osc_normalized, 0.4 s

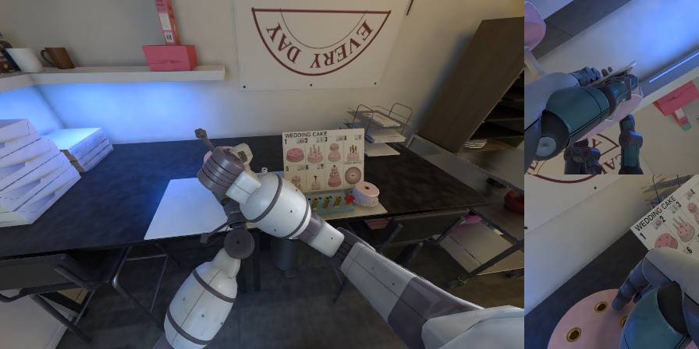R 748 -77 1130, 77 31 -56, 36 -93 -1, 48, tips 22 10 153, 22 102 155, 9 54 92. L 692 -56 1134, 47 -2 88, -87 15 47, 58, tips 89 -108 107, 47 -179 116, 7 -194 120. Base. Head -18 37. Camera 191 -27 1473, 75 -25 -61, -32 -95 0

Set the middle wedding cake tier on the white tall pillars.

[-0.114, -0.364, -0.008, 0.011, 0.005, -0.080, 0.18, -0.007, -0.034, 0.004, -0.006, 0.048, 0.000, 0.000, 0.002, 0.023, -0.098, -0.352, -0.006, 0.001, -0.002, -0.079, 0.29, 0.000, 0.000, 0.000, 0.003, -0.022, -0.018, 0.000, 0.000, 0.000, 0.000, 0.000, 0.000, 0.000, 0.000]
